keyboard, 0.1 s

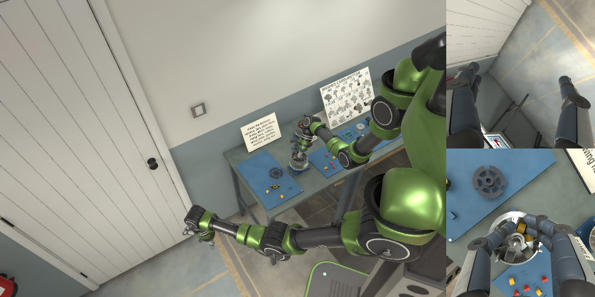R 246 1242 1117, -35 91 20, 12 -17 98, 14, tips 0 -16 146, 12 14 146, -12 16 147. L -296 1166 578, -43 88 20, 79 48 -38, 126, tips 0 75 145, 12 -74 147, -12 -74 147. Base. Camera 2184, -11 71 70, 99 15 0

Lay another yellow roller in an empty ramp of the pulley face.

R> r6
